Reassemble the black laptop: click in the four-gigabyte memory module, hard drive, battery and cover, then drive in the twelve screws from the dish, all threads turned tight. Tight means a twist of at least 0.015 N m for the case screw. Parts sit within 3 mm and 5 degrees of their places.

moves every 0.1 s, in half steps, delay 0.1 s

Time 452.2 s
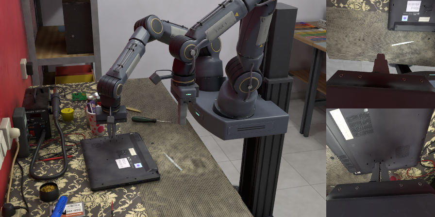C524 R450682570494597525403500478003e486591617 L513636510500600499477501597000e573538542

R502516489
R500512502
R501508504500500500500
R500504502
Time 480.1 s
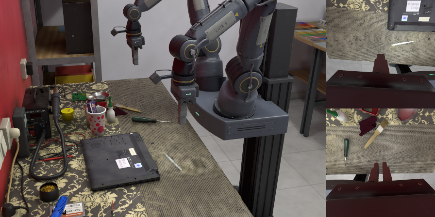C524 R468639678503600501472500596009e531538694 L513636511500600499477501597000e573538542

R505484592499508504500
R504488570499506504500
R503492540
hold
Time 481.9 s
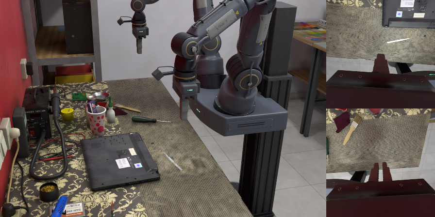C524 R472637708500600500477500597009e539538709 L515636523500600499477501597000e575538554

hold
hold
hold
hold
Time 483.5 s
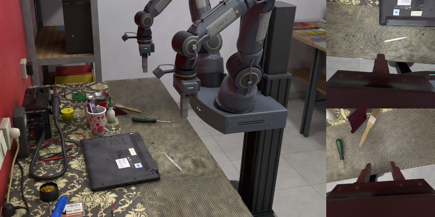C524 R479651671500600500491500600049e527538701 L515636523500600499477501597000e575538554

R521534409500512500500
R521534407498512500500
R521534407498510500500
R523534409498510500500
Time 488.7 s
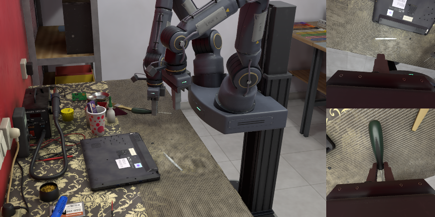C524 R490675624499600499509501600016e509546660 L506631536507599515447491584003e565538554

R471434485493446521500 L440464591530440483540
R464448480492438526500 L436464592532438483535
R464456478490438526500 L436464592530438483500
R464458478490436526500 L434462594530438483500
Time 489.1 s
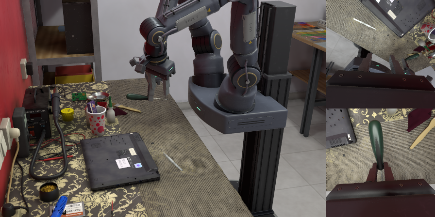C524 R483661620485598491470505595016e514541670 L492624556507591540414485549060e556539555

R466460477490436526500 L434460592530438483500
R468460477486434525500 L432460590530436483500
R472460476483436521500 L433464586528440485500
R474460476480438515500 L443468574526448488500
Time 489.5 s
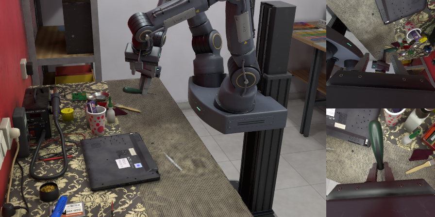C524 R476653615476593472428503569016e513541682 L478616575495580560400492503060e551540557

R476462476477442510500 L457474556521460490500
R476460476475440508500 L473484535511474494500
R478462479475442506500 L492494511504490497500
R480460477475440506500e428584591
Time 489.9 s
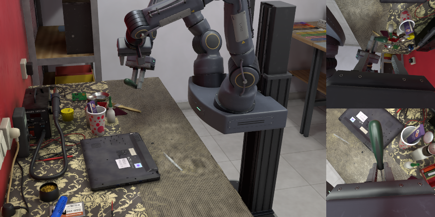C524 R470645610487585449405504531016e501551700 L469611586485573566403500477060e550540558

R480456477473436507500
R481458481473442507500
R485466484477452506500
R492478489485468505500
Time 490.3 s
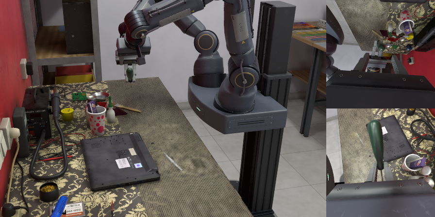C524 R466636605510573433401502487016e488571714 L469611586485573567403500477060e551540558

R499490496
R502496500
R502498500500500500500
R502500500
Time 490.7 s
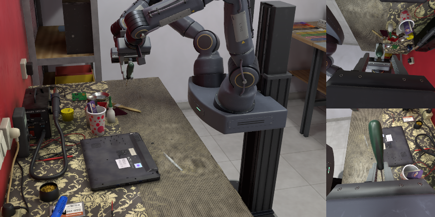C524 R465634604516571431403500478016e486573715 L469611586485573566403500477060e551540558

hold
hold
hold
R504500497 L504500499
hold
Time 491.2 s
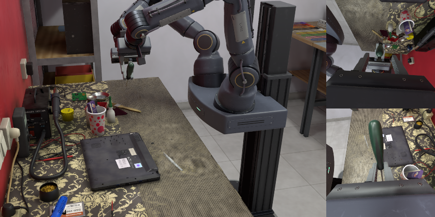C524 R465634604516570431403500478016e486573714 L469611586485573566403500477060e551540558

hold
hold
B502500500
B511500500
B526500500
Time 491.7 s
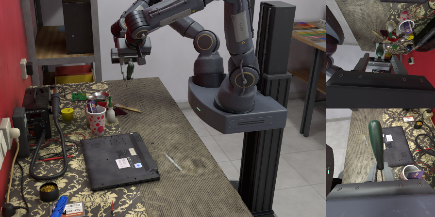C524 R465634604516571431403500478016e484573714 L469611585484573566403500477060e549540558

B538500500
B543500500
B537500499
B523500499
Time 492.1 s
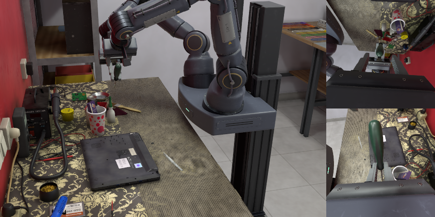C524 R448635600516571431403500478016e468574710 L453612582485573566403501477060e532540554

hold
hold
hold
hold
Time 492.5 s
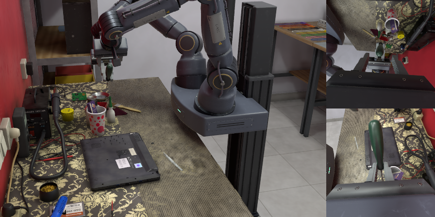C524 R447634600516571431403500478016e467573710 L451611581484573566403500477060e532539554

hold
hold
hold
L498526527498498502500
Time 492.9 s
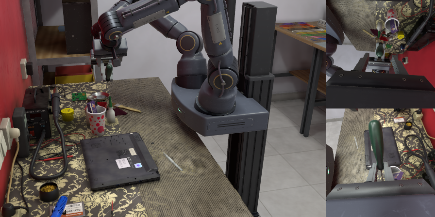C524 R446634600516571431403500478016e466573710 L450611581485573567403500477060e531540554

L491554554499498504500
L486568565499498504500
L486568563
L492552548
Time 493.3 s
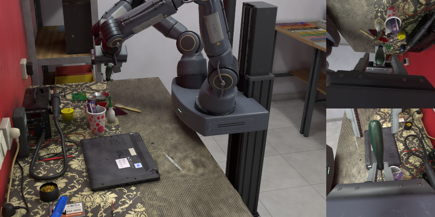C524 R446634600516571431403500478016e466573710 L447623592482573566403498476060e525541556

L495534533
L497520519
L498516514
L500508510
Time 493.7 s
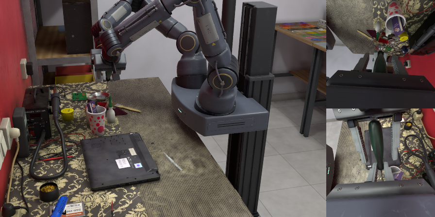C524 R446635600516571431402500478016e466573710 L446630598482573565403498476060e521542558

L501504506
R503494495
hold
L503502506500500500460
L503502506500500500460
L503502506500500500460
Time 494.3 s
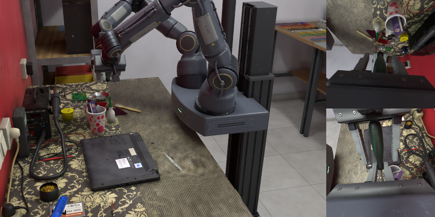C524 R445635600516571431403500478016e466573710 L446631599482573565403497475060e520542558

hold
L503502504500500500460
L503502504500500500464
hold
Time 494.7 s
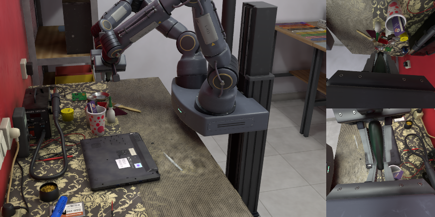C524 R445635600516571431403500478016e466573710 L446631599481573566403498475027e521542558

hold
hold
hold
R503494495498500500534
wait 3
L500498502
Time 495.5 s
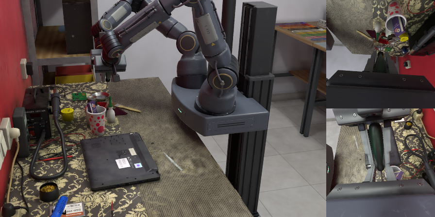C524 R445635600516571431403500478030e466573710 L446631599482573565403498475026e520542558

hold
hold
hold
R502484512
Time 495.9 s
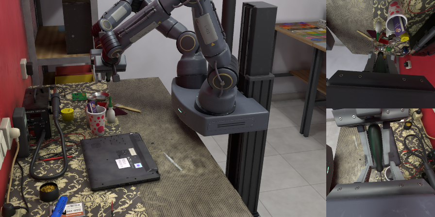C524 R445635600515571431403500478050e466573710 L446631599482573566403498476026e520542558

R498462535
R492446560502506498500 L502500498498500500500
R491450579505514495500 L502498500
R497468592513524492500
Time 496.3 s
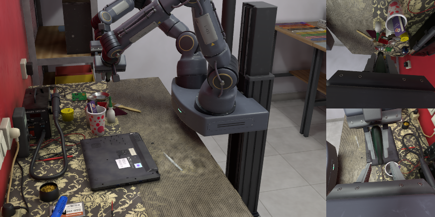C524 R444627609514571431402501481050e472570715 L446631599482573565403498476026e520542558

R502490599518536489500
R506506600522544486500
R509514604524548484500
R509518606526548484500
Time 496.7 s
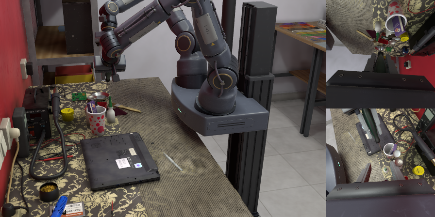C524 R444626633501581441402512514050e496555722 L446631599482573565403498476026e520542558

R510518608526548484500
R512516608526548484500
R511516606526548486500
R512516608526550486500
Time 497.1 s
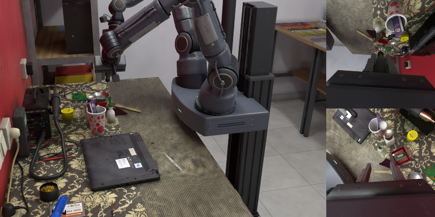C524 R446630657493591459416516551050e514544715 L446631599482573565403498476026e520542558

R513516605524548486500
R514516607526548484500
R514514607526548484500
R514514609526550486500
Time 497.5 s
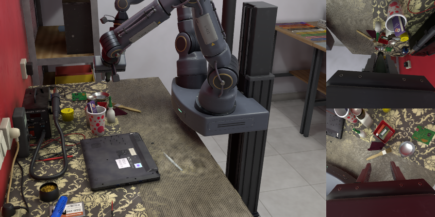C524 R449633680492597479442513581050e521539708 L446631599482573565403498476026e520542558

R516514607526548486500
R514512599524544486500
R513510581520536487500
R509506553513524492500
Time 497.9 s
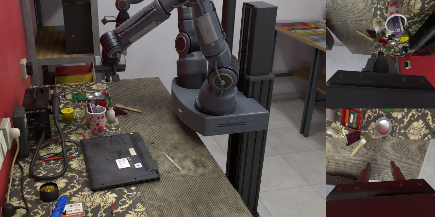C524 R452636701499600497473502596050e521539708 L446631599482573565403498476026e520542558

R506502523
R505498505502502500500
hold
hold
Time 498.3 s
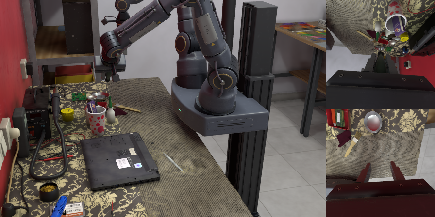C524 R452636704500600500477500597050e521540709 L446631599482573565403498476026e520542558

hold
L504494477477500494500
L509488454453500487500
L510482440441500483500
L511482433436500482500
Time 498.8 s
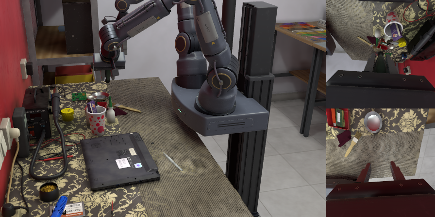C524 R452636704500600500477500597050e521540709 L447630593487587548403498476026e523540564

L512492425434500483500
L511510421437500484500
L511546431458500489500
L511578445479500493500
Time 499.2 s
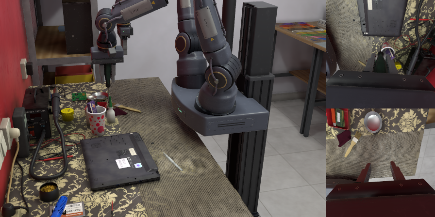C524 R452636704500600500477500597050e521540709 L448631578498600505403499477026e520540574

L511594454
L509596458
L509580466
L508562474
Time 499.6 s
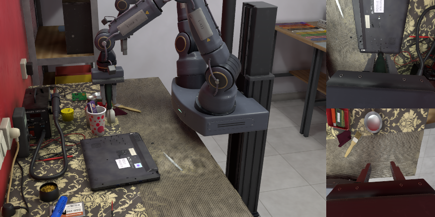C524 R452636704500600500477500597050e521540709 L450648569501600500403501477026e513543573

L506534487
hold
hold
hold
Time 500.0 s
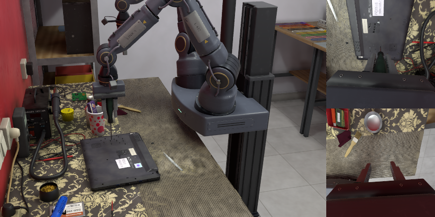C524 R452636704500600500477500597050e521540709 L451657566500600500403500477026e508546572

hold
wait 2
L500506500
L500512502
L500514502
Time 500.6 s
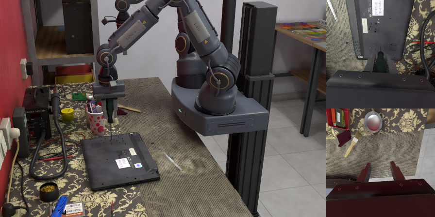C524 R452636704500600500477500597050e521540709 L450659566500600500403500477026e507547573

L500510500500498502500
L502506500
L502502500500500500500
L502500498
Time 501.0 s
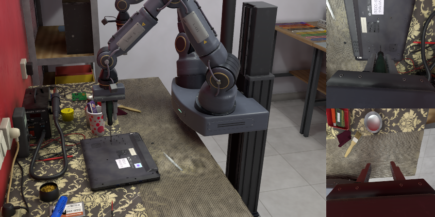C524 R452636704500600500477500597050e521540709 L450660566500600500403500476026e506547573

hold
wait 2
L502500500
L502502500
hold
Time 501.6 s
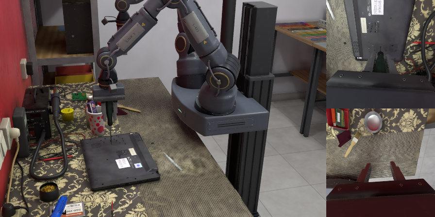C524 R452636704500600500477500597050e521540709 L450661566500600500403500476026e506547573

L504502499
L504502499
L502502500
hold
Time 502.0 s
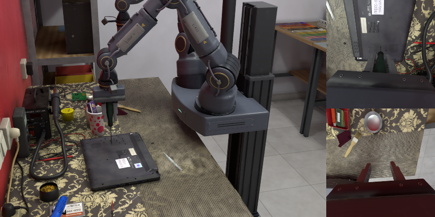C524 R452636704500600500477500597050e521540709 L450661566500600500403500476026e506548573

hold
hold
L502486500
L503476506
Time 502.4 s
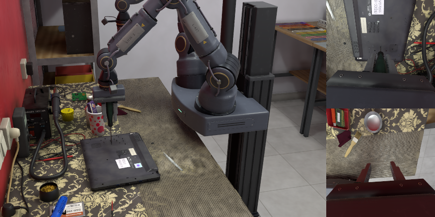C524 R452637704500600500477500597050e521540709 L450661566500600500403500476026e506547573

R502498500 L508478537
L514488571
L513494581
L512496573
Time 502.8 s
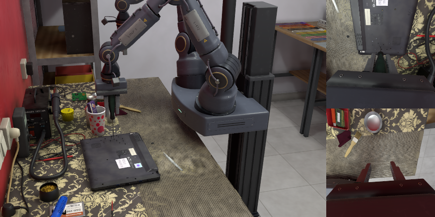C524 R452636704500600500477500597050e521540709 L452658578500600500403500476026e509545579

L509498543
hold
L502498500
hold
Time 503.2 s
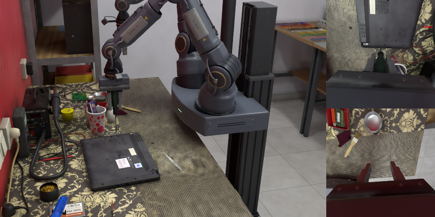C524 R452636704500600500477500597050e521540709 L453658584500600500403500476026e510545582

hold
hold
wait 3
L504508497
L504516497
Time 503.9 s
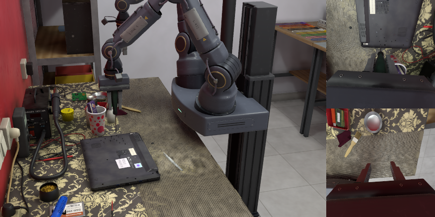C524 R452636704500600500477500597050e521540709 L453658584500600500403500476026e510545582

L502516500
L502510500
L504506499
hold
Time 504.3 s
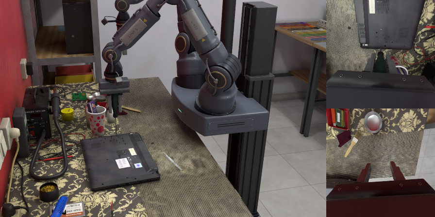C524 R452636704500600500477500597050e521540709 L453661584500600500403500476026e508546582

hold
hold
L502500498
L502502498
hold
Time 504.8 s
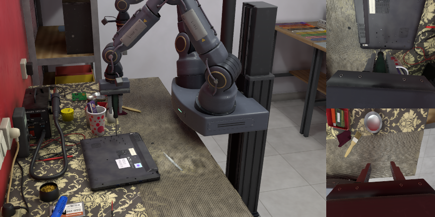C524 R452636704500600500477500597050e521540709 L453661584500600500403500476026e508546582

L502502500
L502504500
hold
hold
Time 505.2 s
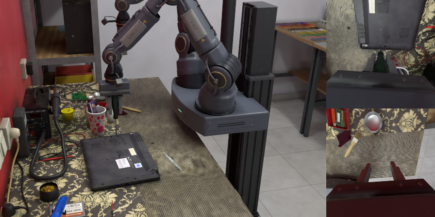C524 R452637704500600500477500597050e521540709 L453662584500600500403500476026e507547582

hold
hold
L502502498
hold
L502502500
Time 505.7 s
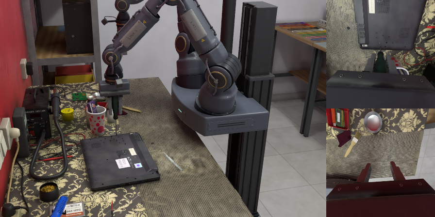C524 R452636704500600500477500597050e521540709 L453663584500600500403500476026e507547582

hold
hold
L502480500
L502464500
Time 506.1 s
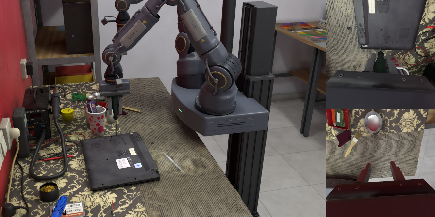C524 R452637704500600500477500597050e521540709 L453662584500600500403500476026e507547582

L502470498
hold
hold
hold
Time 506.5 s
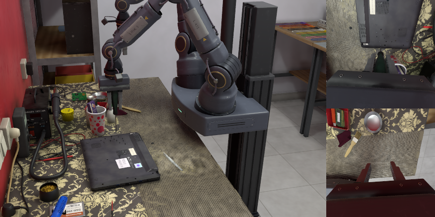C524 R452636704500600500477500597050e521540709 L453658584500600500403500476026e510545581

L481498483
L460496466
L453496461
L462498468
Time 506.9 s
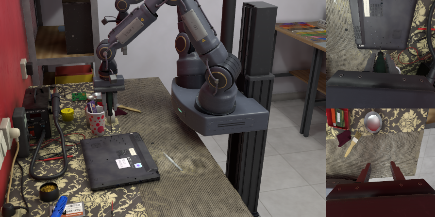C524 R452636704500600500477500597050e521540709 L446657578500600500403500476026e506548579

L481498481
hold
hold
L502498500
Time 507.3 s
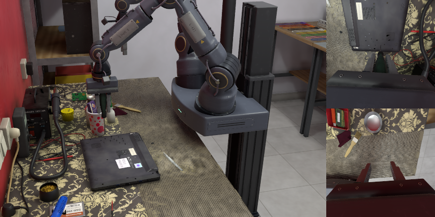C524 R452636704500600500477500597050e521540709 L443657576500600500403500476026e504549579

hold
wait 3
L500508500
L500514502
L500514502
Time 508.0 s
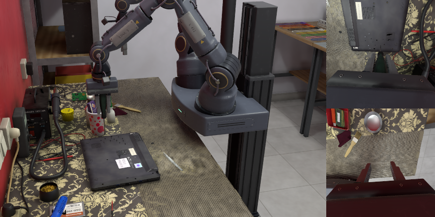C524 R452636704500600500477500597050e521540709 L443659576500600500403500476026e503549579

L502510500
L502506500
L502502500
hold
